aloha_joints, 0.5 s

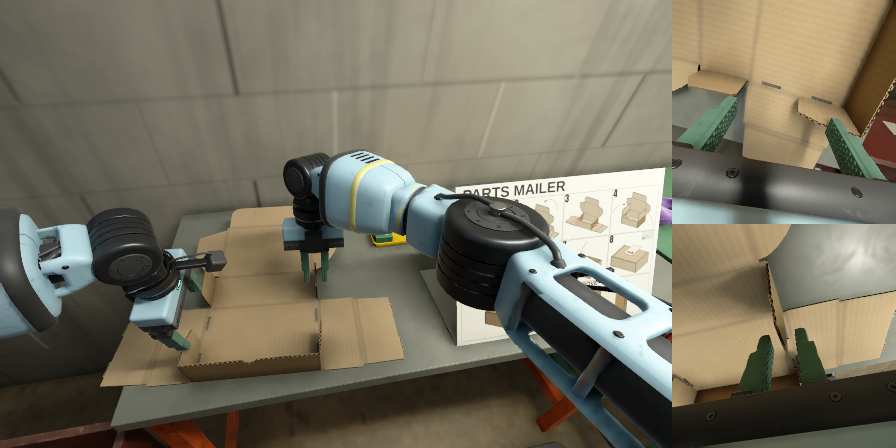R joints 106 -1 -92 36 96 -93 42, 592 -46 77, -24 2 -97, -8 -100 0, 24. L joints 112 41 -99 104 76 -74 -28, 527 184 95, 20 -2 -98, -98 7 -20, 94. Torso joints 433. Base. Head -10 40. Camera 183 -15 553, 76 -13 -64, -17 -98 0
[1.950, 0.712, -1.732, 1.821, 1.322, -1.296, -0.492, 0.85, 1.845, -0.023, -1.602, 0.635, 1.679, -1.620, 0.739, 0.22, 0.433, 0.000, 0.000, 0.000, -0.175, 0.697]

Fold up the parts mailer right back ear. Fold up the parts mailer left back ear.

[1.938, 0.718, -1.743, 1.832, 1.293, -1.279, -0.478, 0.86, 1.846, -0.054, -1.601, 0.566, 1.683, -1.643, 0.706, 0.00, 0.432, 0.000, 0.000, 0.000, -0.172, 0.698]
